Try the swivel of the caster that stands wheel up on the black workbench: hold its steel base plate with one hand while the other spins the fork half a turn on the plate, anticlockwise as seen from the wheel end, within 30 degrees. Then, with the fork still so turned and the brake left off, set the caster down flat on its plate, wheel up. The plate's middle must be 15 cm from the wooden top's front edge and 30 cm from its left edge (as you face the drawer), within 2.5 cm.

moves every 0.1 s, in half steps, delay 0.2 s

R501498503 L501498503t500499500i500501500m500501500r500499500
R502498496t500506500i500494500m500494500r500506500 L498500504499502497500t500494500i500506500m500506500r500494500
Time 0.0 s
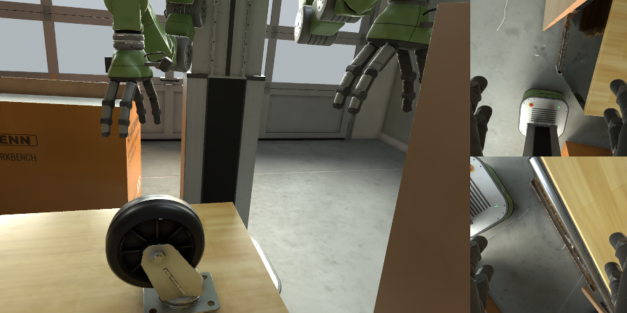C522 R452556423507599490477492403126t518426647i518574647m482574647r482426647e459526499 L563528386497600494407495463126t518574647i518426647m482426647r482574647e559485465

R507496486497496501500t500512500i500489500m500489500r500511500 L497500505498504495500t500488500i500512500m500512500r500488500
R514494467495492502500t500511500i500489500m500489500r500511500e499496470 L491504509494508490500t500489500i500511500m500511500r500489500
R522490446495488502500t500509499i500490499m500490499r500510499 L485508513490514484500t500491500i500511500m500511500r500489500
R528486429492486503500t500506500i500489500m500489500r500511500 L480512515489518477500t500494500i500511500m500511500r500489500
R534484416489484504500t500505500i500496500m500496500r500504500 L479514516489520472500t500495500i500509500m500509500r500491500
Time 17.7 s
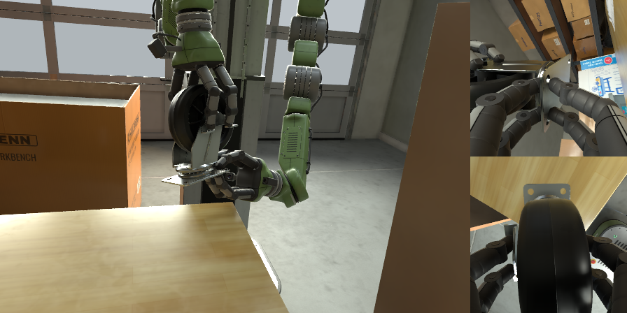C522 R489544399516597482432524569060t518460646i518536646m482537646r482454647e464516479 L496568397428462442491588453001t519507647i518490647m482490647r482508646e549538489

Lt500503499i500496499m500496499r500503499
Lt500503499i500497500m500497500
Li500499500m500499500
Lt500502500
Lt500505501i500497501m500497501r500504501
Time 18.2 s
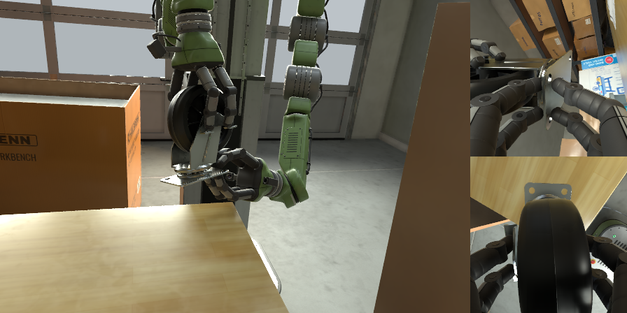C522 R489544399515597482433524570060t518460646i518536646m482537646r482454647e464516479 L496568397428462442491588453009t519511646i518487646m482487646r482511645e549538489

R501492503497500501500 L506496510t500505501i500496500m500496500r500505501
R499492502 L515496519
R493494497499496502500 L531498533m500498500e515518547
R481498489504490502500 L544496546t500503500i500497500m500497500r500503500
R462506473506484505500 L559494562t500504500i500497500m500497500r500504500
R446512461507478508500 L568490571
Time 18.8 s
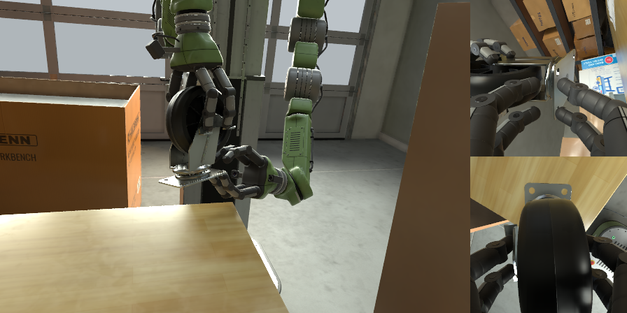C522 R488545398515597483431523569060t518460646i518536646m482537646r482454647e464516479 L500568401428462442491588453018t519516647i518483646m482483646r482516646e551540494

R430520453506472512500 L568488571
R421526448505468513500 L562488565
R416530448503468517500 L545490550
R416530448503468517500 L530494534
R416530448503468517500 L516494517
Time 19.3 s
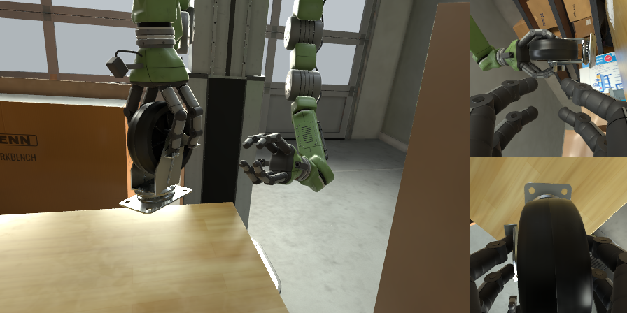C522 R472551387509599493416512552060t518460646i518536646m482537646r482454647e462511467 L516565418428463441492588454024t519520647i518480646m482480646r482520646e556544515

R418530449503468517500
R428532456502472514500 L501498503
R441534465501478512500
R461536479500486509500
R480534490498492504500
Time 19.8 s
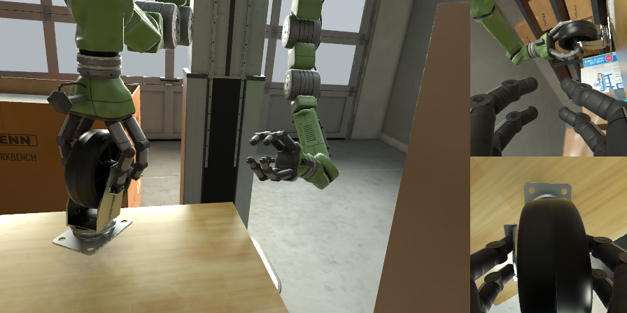C522 R451562374498600499404498528060t518460646i518536646m482537646r482454647e457507453 L519565420428462442491588453024t519520647i518480646m482480646r482520646e556544519

R495526497497496501500
R500514500
R503506504
hold
R501496503499500502500
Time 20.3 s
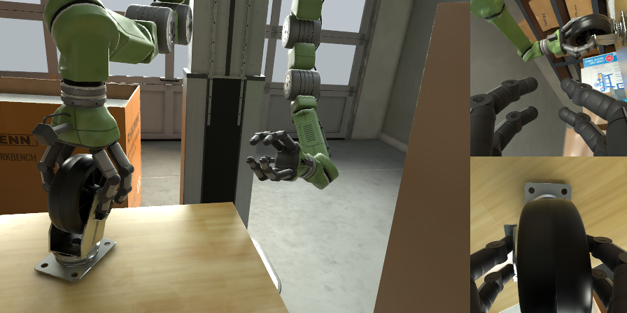C522 R447571371495600499403496523060t518460646i518536646m482537646r482454647e455509449 L519565420428462442491588453024t519520647i518480646m482480646r482520646e556544519

R501494503
hold
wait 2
R503500504t500524495i500465490m500466491r500538491
Rt500508499i500488498m500488498r500513499
Rt500499500i500501500m500501500r500499500
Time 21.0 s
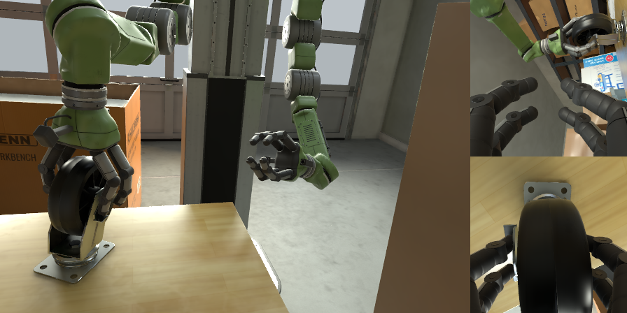C522 R447571371495600499403495523060t518460646i518536646m482537646r482454647e455510449 L519565420428462442491588453024t519520647i518480646m482480646r482520646e556544519

Rt500499500i500501500m500501500r500498500
Rt500499500i500501500m500501500r500498500
R500500504t500498500i500501500m500501500r500497500
Rt500497500i500503500m500503500r500495500
Rr500494500
Rt500499500i500502500m500502500
Rr500496500
R501496503t500498500i500505500m500505500r500495500
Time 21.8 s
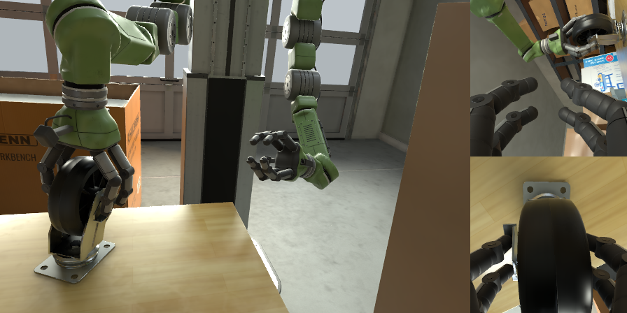C522 R447571371495600499403495523069t518455646i518540647m482541647r482450647e455510449 L519565420428462442491588453024t519520647i518480646m482480646r482520646e556544519

R501488503t500493500i500511500m500510500r500493500
R501476503t500494500r500496500
R504456502m500506500r500500499
R505438503r500503500
R504424506r500504500
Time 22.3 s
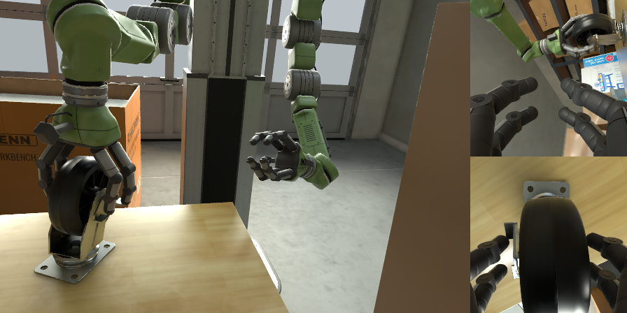C522 R447569371495600499403495523084t518449646i518549647m482549647r482442647e456509449 L519565420428462442491588453024t519520647i518480646m482480646r482520646e556544519

R504420511496500500500i500501500r500504500
R506424520488500501500
R507432532481500502500
R509442542472500502500
R510448549467500504500e507544586 Le501498498
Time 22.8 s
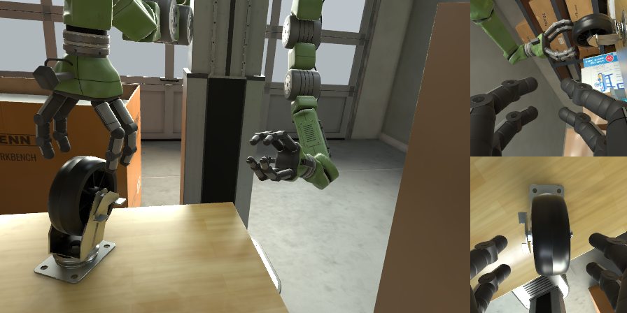C522 R448552373494600494403496523087t518448646i518552647m482552647r482447646e456503453 L519565420428462442491588453024t519520647i518480646m482480646r482520646e556544519

R509456551467500504500e507554581 Le501496498
R507464546471500504500e506550570 Le501496498
R507474532479500503500
R504484520486500502500
R502492510
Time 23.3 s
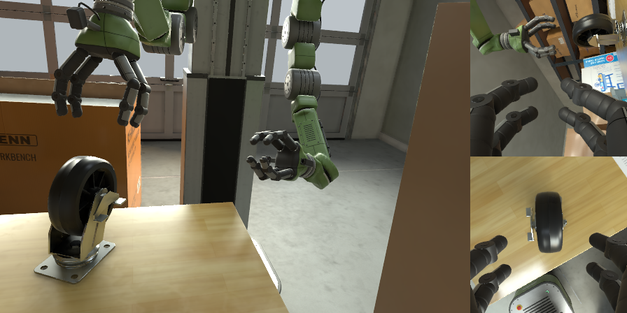C522 R449539384491594468403499523087t518448646i518552647m482552647r482447646e458513473 L519565421428462442491588453024t519520647i518480646m482480646r482520646e556544519

hold
hold
hold
hold
hold
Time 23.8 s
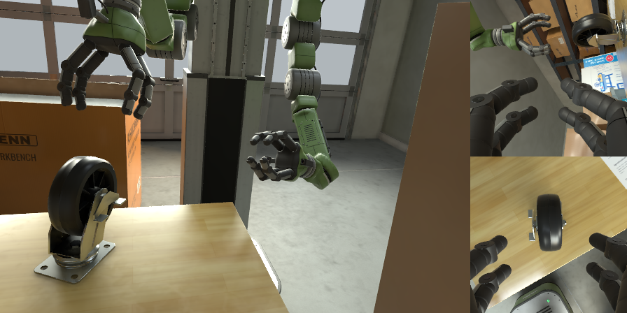C522 R450537386491592462403500523087t518448646i518552647m482552647r482447646e458516478 L519565420428462442491588453024t519520647i518480646m482480646r482520646e556543519

hold
hold
hold
hold
hold
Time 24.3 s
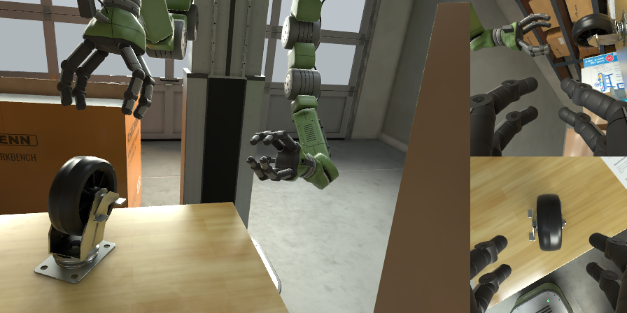C522 R450537386491592462403500523087t518448646i518552647m482552647r482447646e458516477 L519565420428462442491588453024t519520647i518480646m482480646r482520646e556543519

hold
hold
hold
hold
hold
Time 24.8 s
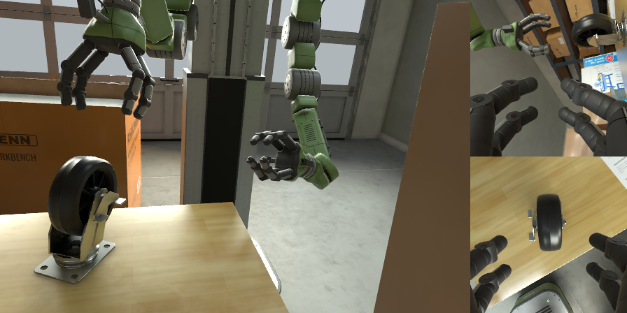C522 R450537386491592462403500523087t518448646i518552647m482552647r482447646e458516477 L519565420428462442491588453024t519520647i518480646m482480646r482520646e556543519

done
